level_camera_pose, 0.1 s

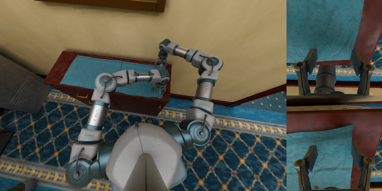R 152 703 562, 1 100 0, 99 -1 -15, 70. L 118 700 315, 1 100 -1, 99 -1 -15, 70. Base. Head -16 68. Camera 1577, 0 93 37, 100 0 0
R538676390501600500599499485070 L529675329501600499599499485070 B500500500 E500500

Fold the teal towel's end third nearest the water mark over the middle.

R539681390501600500599499486070 L531681329501600500599499485070
